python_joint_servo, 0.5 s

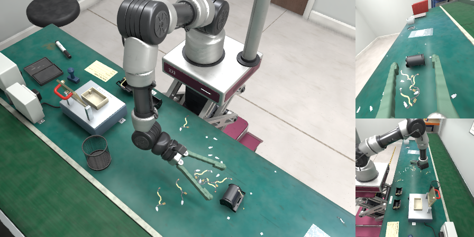R joints -7 57 10 111 80 57 16, 424 345 70, -23 87 -43, 97 24 -5, 96. Torso joints 168. Camera 883 546 982, -49 -39 -78, -64 77 2
arm.servo_j([-0.120, 1.001, 0.174, 1.945, 1.394, 0.997, 0.281])
arm.gripper.move(0.096)
torso.move(0.168)

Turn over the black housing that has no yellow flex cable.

arm.servo_j([-0.151, 1.071, 0.205, 1.931, 1.466, 0.948, 0.218])
